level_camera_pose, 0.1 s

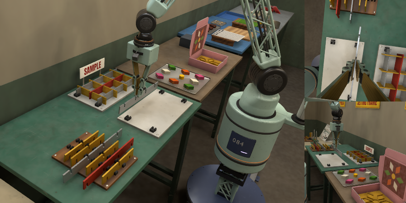R 15 687 1201, 0 100 -1, -86 0 52, 5. Base. Camera 1635, 6 52 85, 99 -12 0
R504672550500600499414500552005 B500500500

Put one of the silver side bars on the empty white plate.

R504671550500600500414500552000 B463500500
